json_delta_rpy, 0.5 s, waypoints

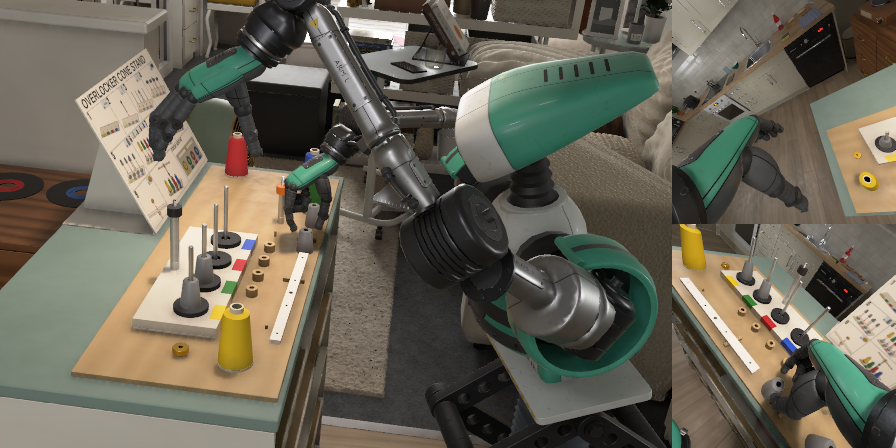R 387 -331 928, -3 14 -99, 99 16 0, 21, tips 15 22 124, 15 71 126, 6 43 74, -10 40 66, -22 39 60. L 584 121 1251, 0 0 -100, -100 0 0, 96, tips 15 12 123, 21 -106 124, 4 -106 125, -13 -107 122, -28 -104 102. Base. Camera 602 1126 1627, -17 -89 -43, -99 15 8

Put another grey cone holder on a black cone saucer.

{"right": {"position": {"x": -0.4, "y": -0.2, "z": -15.1}, "thumb": {"thumb_x": 0.1, "thumb_y": -0.2, "thumb_z": 0.0}, "index": {"index_x": -0.1, "index_y": -0.2, "index_z": 0.0}, "middle": {"middle_x": -0.1, "middle_y": 0.1, "middle_z": 0.2}, "ring": {"ring_x": -0.1, "ring_y": 0.3, "ring_z": -0.3}, "little": {"little_x": 0.5, "little_y": 0.5, "little_z": -0.3}}, "left": {"position": {"x": 0.3, "y": 0.0, "z": -0.2}}, "base": {"forward": -0.1, "left": 0.0, "turn_left": 0.0}}
